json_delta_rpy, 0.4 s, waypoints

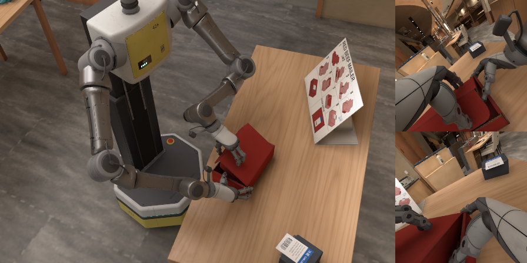R 642 -94 70, -17 85 -50, 97 6 -24, 104, tips 9 -9 133, 26 114 134, 7 113 136, -11 44 71. L 572 -58 138, 14 1 -99, -98 -11 -14, 81, tips 10 -2 135, 25 -98 136, 7 -99 136, -11 -44 68. Base. Camera 1189 -866 1592, -43 45 -78, 76 64 -5

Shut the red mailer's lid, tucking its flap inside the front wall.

{"right": {"position": {"x": 1.2, "y": -0.7, "z": -1.0}, "rotation": {"roll": 0.1, "pitch": 0.0, "yaw": 0.0}, "grip": 0.99, "thumb": {"thumb_x": 0.0, "thumb_y": 3.0, "thumb_z": 0.8}, "index": {"index_x": -0.7, "index_y": 4.1, "index_z": -2.0}, "middle": {"middle_x": 0.0, "middle_y": -0.2, "middle_z": 0.0}, "ring": {"ring_x": 0.0, "ring_y": 0.0, "ring_z": 0.1}}, "left": {"position": {"x": 3.1, "y": -0.4, "z": -1.8}, "rotation": {"roll": 0.1, "pitch": -0.8, "yaw": 0.1}, "grip": 0.61, "thumb": {"thumb_x": 0.0, "thumb_y": -5.0, "thumb_z": -0.2}, "index": {"index_x": 0.0, "index_y": 2.2, "index_z": 0.0}, "middle": {"middle_x": 0.0, "middle_y": 2.6, "middle_z": 0.0}, "ring": {"ring_x": 0.0, "ring_y": 0.0, "ring_z": 0.8}}, "base": {"forward": 0.0, "left": 0.1, "turn_left": 0.0}}
